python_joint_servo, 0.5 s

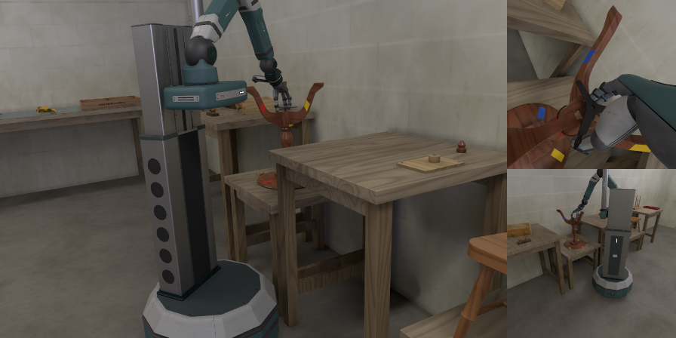R joints -82 37 117 -12 0, 120 539 929, 1 2 -100, 13 99 2, 72, tips 15 10 124, 24 97 126, 6 97 125. Torso joints 706. Base. Camera 922 -1226 1154, -47 85 -26, 88 47 -6
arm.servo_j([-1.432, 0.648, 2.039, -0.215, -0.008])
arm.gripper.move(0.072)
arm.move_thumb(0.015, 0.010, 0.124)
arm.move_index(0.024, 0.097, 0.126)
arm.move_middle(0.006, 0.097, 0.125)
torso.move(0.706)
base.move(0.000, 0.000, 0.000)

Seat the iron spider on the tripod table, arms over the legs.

arm.servo_j([-1.431, 0.667, 2.035, -0.230, -0.009])
arm.gripper.move(0.057)
arm.move_thumb(0.015, 0.017, 0.124)
arm.move_index(0.024, 0.094, 0.126)
arm.move_middle(0.006, 0.094, 0.125)
